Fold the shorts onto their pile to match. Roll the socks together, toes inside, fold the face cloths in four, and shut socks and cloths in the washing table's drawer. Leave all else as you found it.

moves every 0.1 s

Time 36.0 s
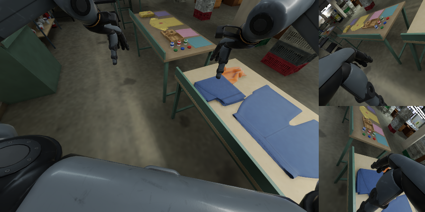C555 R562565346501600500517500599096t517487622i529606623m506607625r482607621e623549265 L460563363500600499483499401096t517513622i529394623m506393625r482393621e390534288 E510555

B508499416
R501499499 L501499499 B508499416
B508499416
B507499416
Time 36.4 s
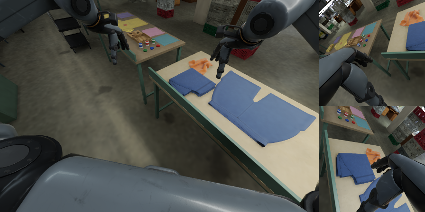C555 R562565346501600500517500599096t517487622i529606623m506607625r482607621e622549268 L461563363501600499483499401096t517513622i529394623m506393625r482393621e388534284 E510555

B507499417
B507499419
B507499422
B507499425
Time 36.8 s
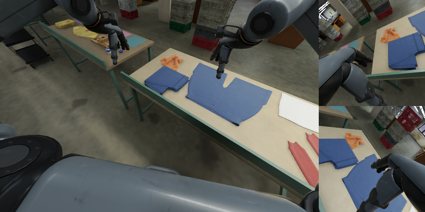C555 R562565346500600500517500599096t517487622i529606623m506607625r482607621e622549269 L461563363500600499483499401096t517513622i529394623m506393625r482393621e388534284 E510555

B507499428
B506499432
B506499436
R499500499 B505499441
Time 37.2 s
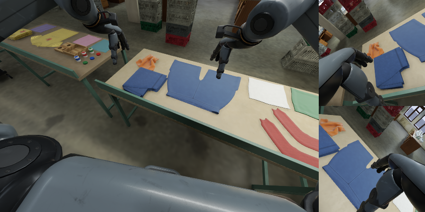C555 R562565346500600500517500599096t517487622i529606623m506607625r482607621e622549268 L461563363500600499483499401096t517513622i529394623m506393625r482393621e388534284 E510555

L499500499 B505499446
B504499451
R499499500 B504499457
B503499463
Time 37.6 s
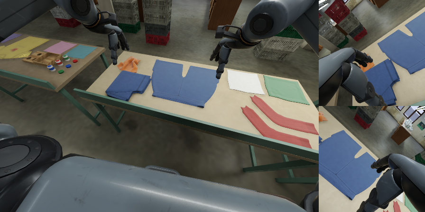C555 R562565346500600500517500599096t517487622i529606623m506607625r482607621e622549269 L460563363500600499483499401096t517513622i529394623m506393625r482393621e387534284 E510555

L499499500 B502499469
R499500500 B502499475
B502499482
R498500500 L498500499 B501499489
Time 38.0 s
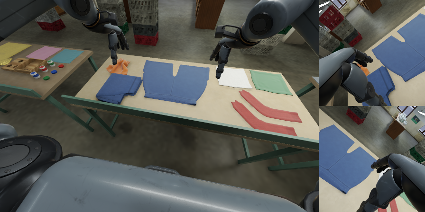C555 R561565346500600500517500599096t517487622i529606623m506607625r482607621e621549269 L460563363500600499483499401096t517513622i529394623m506393625r482393621e387534284 E510555

hold
B507499499
B519499500
R502501503 B533500502
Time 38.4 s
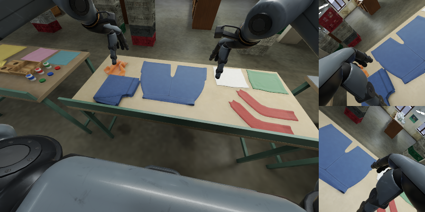C555 R561564347501600501517499599096t517487622i529606623m506607625r482607621e622549271 L460562363501600500483500401096t517513622i529394623m506393625r482393621e388533286 E510555

B544500507
L501504508 B552500507
B557501505
B558501505
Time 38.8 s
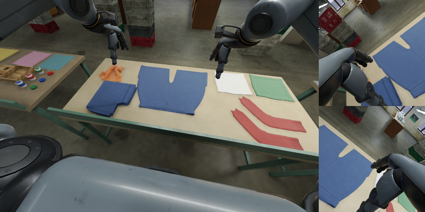C555 R561565346500600500517500599096t517487622i529606623m506607625r482607621e622549269 L460563363500600499483499401096t517513622i529394623m506393625r482393621e387533283 E510555

B556501503
B550501502
B542501501
B530501501
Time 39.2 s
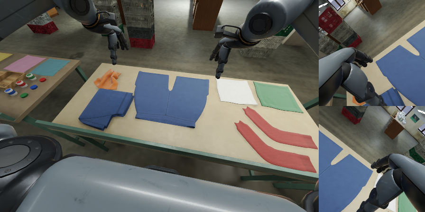C555 R561565346500600500517500599096t517487622i529606623m506607625r482607621e621549268 L460563363500600499483499401096t517513622i529394623m506393625r482393621e387533283 E510555

B517501500
hold
hold
hold
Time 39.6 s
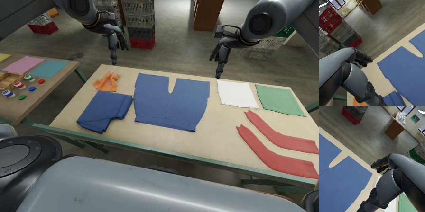C555 R561565346501600500517500599096t517487622i529606623m506607625r482607621e622549269 L460563363501600499483499401096t517513622i529394623m506393625r482393621e388533284 E510555

hold
hold
hold
hold
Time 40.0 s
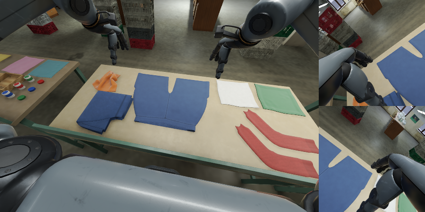C555 R561565346501600500517500599096t517487622i529606623m506607625r482607621e621549269 L460563363500600499483499401096t517513622i529394623m506393625r482393621e387533283 E510555

hold
hold
hold
B503500504
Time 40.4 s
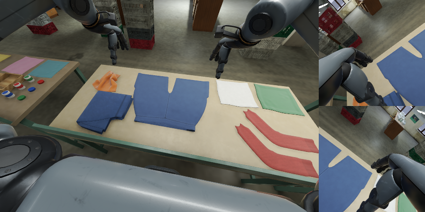C555 R561565346501600500517500599096t517487622i529606623m506607625r482607621e622549269 L460563363501600499483499401096t517513622i529394623m506393625r482393621e387533284 E510555

B513500514
B523501525
B525501527
L498503505 B515500514
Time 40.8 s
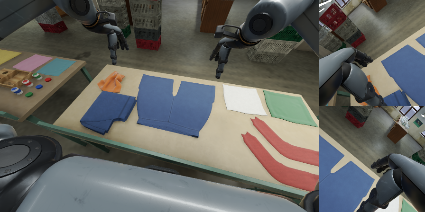C555 R561565346500600500517500599096t517487622i529606623m506607625r482607621e621549269 L460563363500600500483500401096t517513622i529394623m506393625r482393621e387533284 E510555

hold
L502495491
L503494489
hold
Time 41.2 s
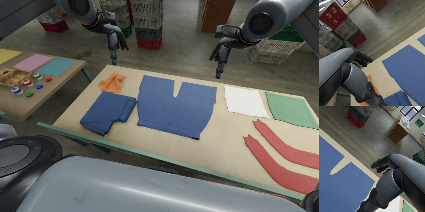C555 R561564347500600501517499599096t517487622i529606623m506607625r482607621e621549271 L460562363500600500483500401096t517513622i529394623m506393625r482393621e387534285 E510555

hold
hold
hold
hold
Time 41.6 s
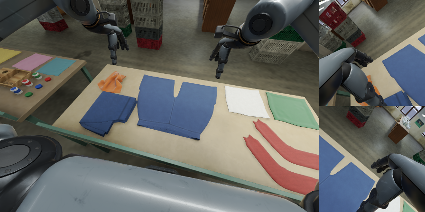C555 R561565346501600500517500599096t517487622i529606623m506607625r482607621e622549268 L460563363501600499483499401096t517513622i529394623m506393625r482393621e388533283 E510555

hold
hold
R500503502 L499504502
R500509502e500508500 L499509502e500508500
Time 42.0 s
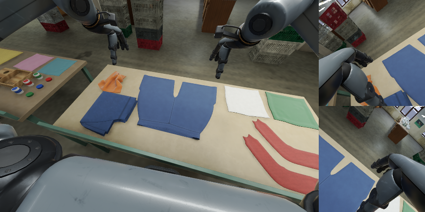C555 R561565346501600500517500599096t517487622i529606623m506607625r482607621e622549269 L460563363501600499483500401096t517513622i529394623m506393625r482393621e387533284 E510555

R500515500e500516501 L500515500e500516501
R500520499e500519500 L501520499e500518500
R500523499e501519499 L501522499e500518499
R500523500e500521499 L500522500e500521499
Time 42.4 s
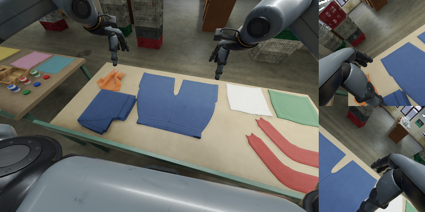C555 R561566346501600500517500599096t517487622i529606623m506607625r482607621e622549269 L460564363500600499483500401096t517513622i529394623m506393625r482393621e387533284 E510555

R500522500e500522500 L499523500e500523500
R500522500e500522500 L500522500e500522500
R500521500e500522501 L500521500e500522501
R500519500e500520501 L500519500e500520500
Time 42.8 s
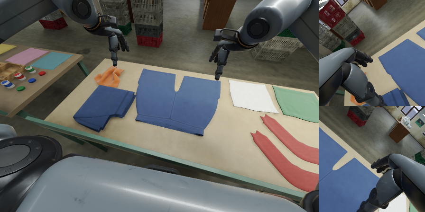C555 R561566346501600500517500599096t517487622i529606623m506607625r482607621e622549269 L460565363501600499483500401096t517513622i529394623m506393625r482393621e387534284 E510555

R500520500e500520500 L500520500e500520500
R500520500e500520500 L500520499e500521500
R500519500e500520500 L500520499e500521500
R500519500e500520500 L500519500e500520500
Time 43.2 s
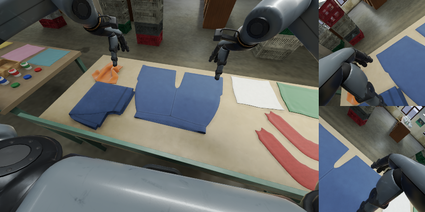C555 R561566346501600500517500599096t517487622i529606623m506607625r482607621e622549269 L460565363500600499483499401096t517513622i529394623m506393625r482393621e387534284 E510555

R500516499e500519501 L500516500e501519501
R500511500e499515502 L500511500e501516501
R500504500
hold
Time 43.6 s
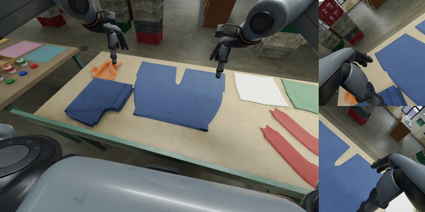C555 R561564346500600500517500599096t517487622i529606623m506607625r482607621e621548269 L460562363501600499483499401096t517513622i529394623m506393625r482393621e387533284 E510555

hold
hold
hold
R507504502500501500500t500503501i500497501m500496500r500496500 L511505496500501500500t500497501i500503501m500504500r500504500
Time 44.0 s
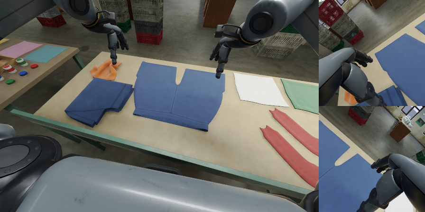C555 R561564346500600500517500599096t517487622i529606623m506607625r482607621e622548269 L460563363501600499483499401096t517513622i529394623m506393625r482393621e387533284 E510555

R515508504500502500500t500509502i499491501m500491500r501491500 L523509492500503500500t500491502i499509501m500509500r501510500
R519510506500502500500t500511502i499489501m500488500r501488500 L529510490500504500500t500489501i499511501m500512500r501512500
R520511506500502500500t500511501i499488500m500488500r501489500 L530511490500504500500t500489501i499512500m500512500r501512500
R519511507500502500500t500511500i499489500m500488500r501488500 L531512489500504500500t500489500i499511500m500512500r501512500
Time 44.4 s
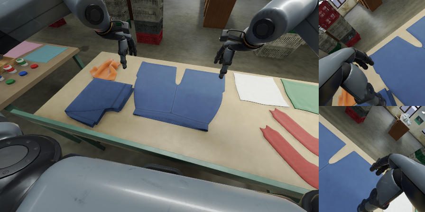C555 R569568349501600500520500598080t517498624i528594625m506595625r483595621e623549265 L471567359500600499478499402079t517501624i528406625m506405625r483406621e390536290 E510555

R519512508500502500500t500509500i499489500m500488500r501488500 L531513488500504500500t500489500i499511500m500512500r501512500
R520513509500503500500t500509500i500495500m500495500r500495500 L532514487500504500500t500496500i500502500m500501500r500505500
R520514510500503500500t500503500i500496500m500495500r500496500 L533514486500504500500t500485500i499508500m500504500r500504500
R520514511500502500500t500502500r500498500 L534514486500505500500t500498500i500503500m500503500
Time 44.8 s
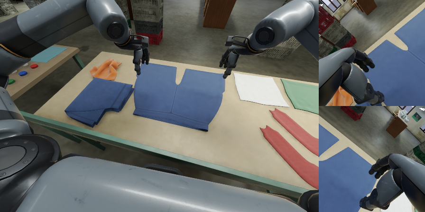C555 R576573352501600500523500597060t517508624i527585625m506585625r484585621e625551262 L483572354500600499473499404063t517493624i527414625m506413625r484415621e396540298 E510555

R521514512500503500500t500502500 L535515485500505500500t500498500
R520515513500503500500i500499500 L535516485500505500500t500490498i500506499m500505499
R519516513500503500500t500501500i500498500m500499500 L535516484500505500500t500501500i500499500m500501500
R519516514501503500500t500507500i500494500m500497500 L535516483501505500500
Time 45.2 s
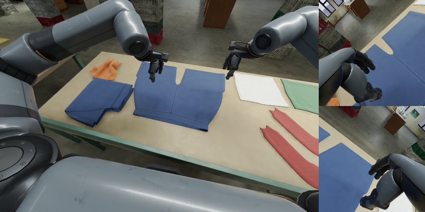C555 R586580358500600499527501596056t517510624i527582625m506583625r484583621e625553261 L501580346500600499465499407046t517483623i526421624m506419624r484417621e405545307 E510555

R519516515501503500500t500499500i500499500m500499500 L535516483501505499500
R518516516500503500500t500500499i500502500m500501500 L535517483500505499500i500499500
R517516517500503500500 L535517483500505500500
R516517517501503500500 L535518483500505500500
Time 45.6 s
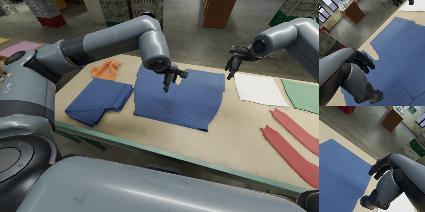C555 R594587365500600499532501595055t517511623i527582625m506582625r484583621e624556263 L516587339500600500458500409054t517489624i527418625m506418625r484417621e416549315 E510555

R516517517501502500500 L534518483500505500500
R515517518500502500500 L533517482500505500500
R514517519500503500500 L533517481500505500500
R513517520 L532517482500505499500
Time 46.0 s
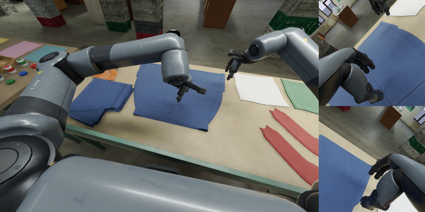C555 R601595374499600499535501594055t517511623i527583625m506583625r484583621e622559267 L531595331499600499451499413054t517489624i527418625m506418625r484417621e430553321 E510555

R513516520501502499500 L531517482500505499500
R513516520501502499500 L530517481500505499500
R512517521 L529517481501505500500
R511516522501502500500 L528517481501504500500e529513501
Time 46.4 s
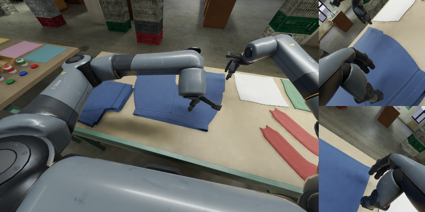C555 R607603383500600499538501593055t517511623i527583625m506583625r484583621e617562274 L545603323499600500444500417054t517489624i527418625m506418625r484417621e443557323 E510555

R510516521e485508516 L526516481500504499500e527512500
R510516521 L524515482500504499500e523509499
R509515521500502500500 L523515483500505500500e523508498
R508513520 L523514484500504500500
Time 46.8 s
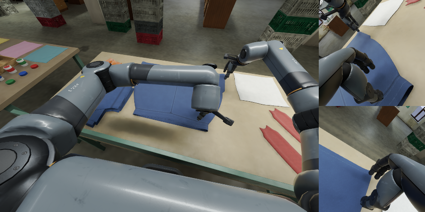C555 R611610392499600499540501592055t517511623i527583625m506583625r484583621e610564282 L556610315499600500439500421054t517489624i527418625m506418625r484417621e454561322 E510555

R507512518501501499500 L520513485500503499500
R504508511 L512507490500502499500
L503502497
hold
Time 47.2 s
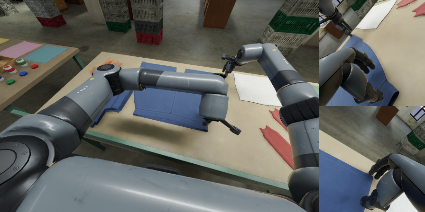C555 R613614397500600499541501591055t517511623i527583625m506583625r484583621e605564286 L561613311500600500437500423054t517489624i527418625m506418625r484417621e460563321 E510555

hold
R500504500 L500504500
R500508500 L501508500
R500510499 L501510500
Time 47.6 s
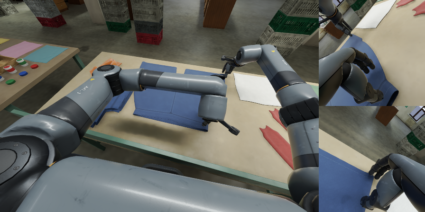C555 R613615397500600500541500591055t517511623i527583625m506583625r484583621e605565286 L561615311500600500437500423054t517489624i527418625m506418625r484417621e460564321 E510555

R500511499 L501511500
R500511500 L500512499
R499511500 L500512499
R499510500 L501510499
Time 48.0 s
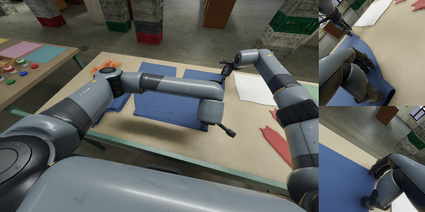C555 R613620397500600500541500591055t517511623i527583625m506583625r484583621e604567286 L562620311500600500437500423054t517489624i527418625m506418625r484417621e460566321 E510555

R500509500 L501509500
R500507499
Rt500500501 L500502500
R501506500
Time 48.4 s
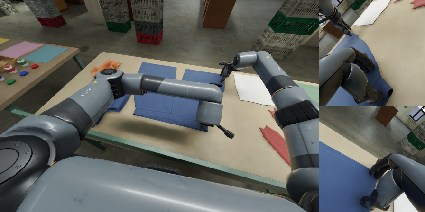C555 R613621398500600501541499591055t517511623i527583625m506583625r484583621e604567287 L562622311500600500437500423054t517489624i527418625m506418625r484417621e461567321 E510555

Ri500499500
hold
Lt501500499
Rt500502500i500497500m500497500r500497500 Lt500497500i500503500m500503500r500503500
Rt500504500i500495500m500495500r500495500 Lt500495500i500505500m500505500r500505500
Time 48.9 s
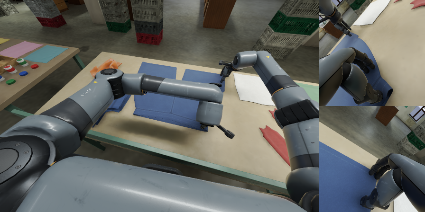C555 R613621398500600500541500591055t517511624i527582625m506582625r484582621e604567287 L562622311500600500437500423054t517489623i527418625m506418625r484418621e461567321 E510555

R501505499m500495500
Ri500495500m500495500r500495500 Lt501495500i500505500m500505500r500505500
R501505500t500504500i500495500m500495500r500495500 Lt501496500i500505500m500505500r500505500
Ri500495500m500495500r500495500 Lt501496500i500505500m500505500r500505500
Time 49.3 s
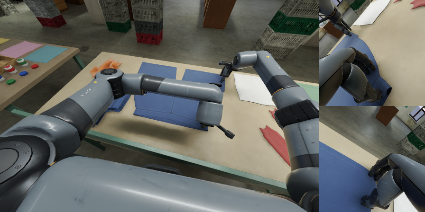C555 R613621397500600500541500591048t517512624i526577625m506576625r485576621e604567287 L562622311500600500437500423045t516485624i526424625m506424625r485424621e461567321 E510555

Rt500505500i500495500m500495500r500495500 Lt501496500i499505500m500505500r500505500
Rt500505500i500495500m500495500r500495500 Lt501495500i499506500m500505500r500505500
Rt500505500i500495500m500495500r500495500 Li499506500m500505500r500505500
Rt500506500i500495500m500495500r500495500 Lt500495500i499506500m500505500r500505500
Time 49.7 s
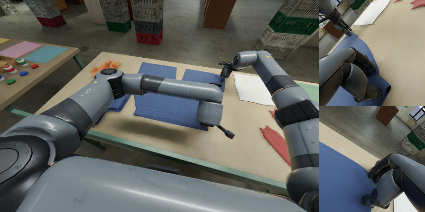C555 R613621397500600500541500591040t516514624i526572625m506570625r485570621e604567287 L562622311500600500437500423036t516483624i526429625m506430625r485430621e461567321 E510555

Rt500507500i500495500m500495500r500495500 Lt500495500i499506500m500505500r500505500
Rt500507499i500495500m500495500r500495500 Lt500494500i499506500m500505500r500505500
Rt501508499i500495500m500495500r500494500 Lt501494500i499507500m500506500r500505500
Rt501508499i500495500m500495500r500494500 Lt501494500i499507500m500506500r500505500
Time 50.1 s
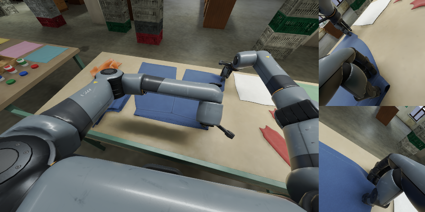C555 R613621397500600500541500591030t516518624i525566625m506564625r486564621e604567287 L562622311500600500437500423026t516478624i525436625m506435625r486436621e461567321 E510555

Ri500495500m500495500r501494500 Lt501493500i499508500m500506500r500505500
Rt500506500i500495500m500495500r501494500 Lt501493500i499508499m500506500r500505500
Rt500506500i500495500m500494500r501494500 Lt501493500i499509499m500506500r500505500
Rt500507500i500496500m500494500r501494500 Lt500493500i499509499m500506500r500505500
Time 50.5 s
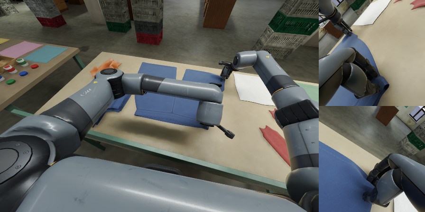C555 R613621397500600500541500591020t517522624i525560625m506558625r487556621e604567287 L562622311500600500437500423013t517473624i524444625m506443625r486442621e461567321 E510555

Rt500508500i500495500m500494500r501494500 Lt500492499i499508499m500506499r500506500
Rt500508500i500495500m500494500r501494500 Lt500492499i499507498m500507499r501506500
Rt500504499i500495500m500494499r500495499 Lt500492499m500505499r501506500
Ri500495500m500495499 Lt500492500m500502499r500505500
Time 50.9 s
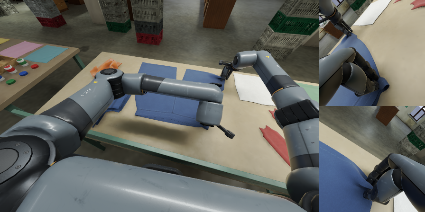C555 R613621397500600500541500591011t516526624i524555625m506551625r487550622e604567287 L562622311500600500437500423003t516468624i524451624m506446626r487448621e461566321 E510555

Ri500495500 Lt500493500
Ri500495499 Lt501495499i500499500m500503498
Rt501511498i500496498m500499499 Lt502484494i499506498m500508497
Rt502525493i499490495m500495497 Lt504471487i499514494m500513495
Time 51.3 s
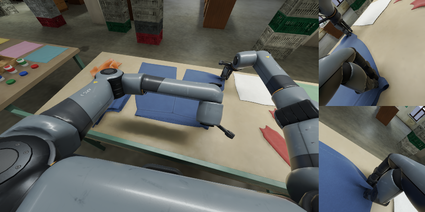C555 R613621397500600500541500591005t516526624i524549624m506547624r487548621e604567287 L562622311500600500437500423000t517462624i524452624m506446626r487452621e461566321 E510555

Rt504536486i499485492m500492495 Lt505464481i498520490m500515493
Rt505536484i499483491m500491495
Rt505535484i499482491m500489494 Lt507469484
Rt505535484
Rt505536484i498481491 L500500501t505481492i499508496m500500499r499491502
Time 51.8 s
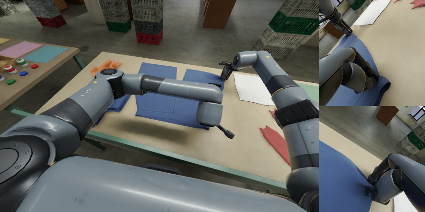C555 R613621397500600500541500591001t516531623i524548624m506548624r487548621e604567287 L562622311500600500437500423000t515457622i524452624m506451624r487452621e461567321 E510555

L500497501t502514503i502481504m500475504r497471503
L501496501500499500500t499538503i504461502m500458502r496461501
Rt505537484i498481490 L501495501500498500500t499545502i504458501m500457500r497464498e501500500
L501494500500498500500t501536499i503472498e502500500
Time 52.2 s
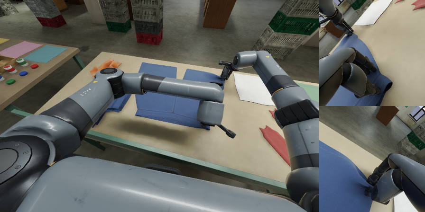C555 R613621397500600500541500591000t516531623i524548624m506548624r487548621e604567287 L562621311500600500438500422037t515477626i526426628m506421627r485421624e461566321 E510555

L501494500i502485497m500488498r499487498e501500500
Ri498480490 L501495501501499500500
L501495501501498500500
L501495500500498500500
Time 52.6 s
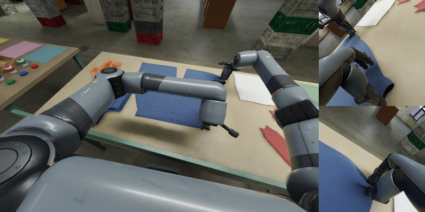C555 R613621397500600500541500591000t516531624i524548624m506549625r487548621e604567287 L562618311500600501440501420084t517504624i528403625m506402625r483403621e462565321 E510555

Rt506538483 L501496500500498500500
L500497501500498500500
L501497501500498500500
L501498500500498500500
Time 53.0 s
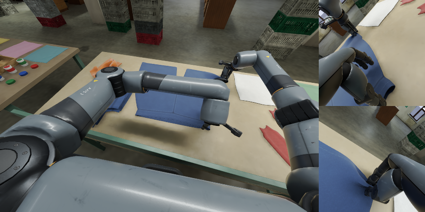C555 R613621397500600500541500591000t516531624i524548624m506549625r487548621e604567287 L562616311501600501442501418084t517504623i528403625m506402625r483403621e463565321 E510555

L501499500
L501500500500499500500
Ri498480489 L501500501500498500500
L501500501501498500500
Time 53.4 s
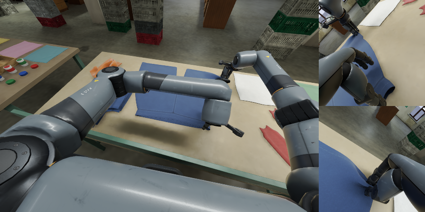C555 R613621397500600500541500591000t516531624i524548624m506549625r487548621e604567287 L563616311501600501444501417084t517504623i528403625m506402625r483403621e464565321 E510555

L501501500501498499500
L501501500500498499500
L501501500500498500500
hold
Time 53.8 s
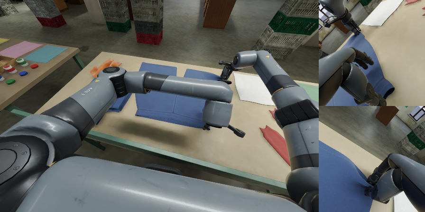C555 R613621397500600500541500591000t516532624i524548624m506549625r487548621e604567287 L563616311502600502447503415084t517504624i528403625m506402625r483403621e464565321 E510555

L502501500500498500500
hold
L501501501500499500500
L501501500501499500500
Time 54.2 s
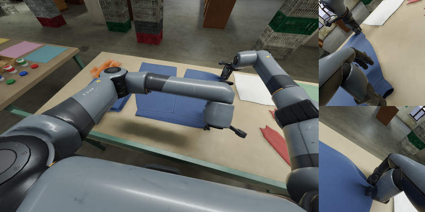C555 R613621397500600500541500591000t516532624i524548624m506549625r487548621e604567287 L563616311502600502449503414084t517504624i528403625m506402625r483403621e465565321 E510555

L501501500501498500500
L501501500
L501501500500499500500
hold
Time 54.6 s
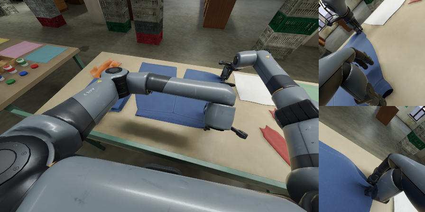C555 R613621397500600500541500591000t516532624i524548624m506549625r487548621e604567287 L563616310502600503450504413084t517504624i528403625m506402625r483403621e466565320 E510555

L501501501
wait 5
L501501501
hold
hold
L501504502
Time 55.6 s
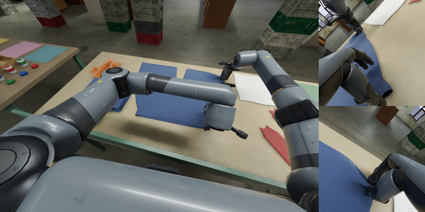C555 R613621397500600500541500591000t516532624i524548624m506549625r487548621e604567287 L564616310502600503451504413084t517504624i528403625m506402625r483403621e466565320 E510555

L501509502
L500511501
L500510501
L501511502
